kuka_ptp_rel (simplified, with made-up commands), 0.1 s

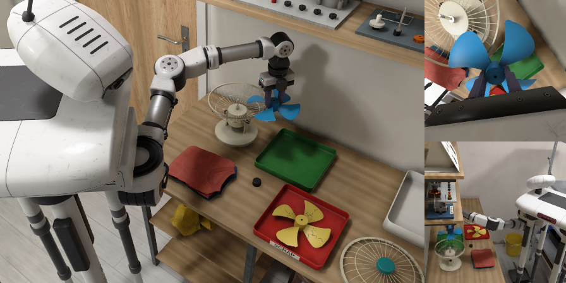R joints -83 107 91 73 73 93 -98, 670 425 228, 1 -1 -100, 96 29 1, 38. Torso joints 630. Base. Camera 375 -646 1059, 5 73 -69, 100 -7 0

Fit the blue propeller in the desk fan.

PTP_REL {A1 -2.31, A2 -0.10, A3 -0.12, A4 0.03, A5 0.11, A6 0.10, A7 2.25}
GRIP(28.0)
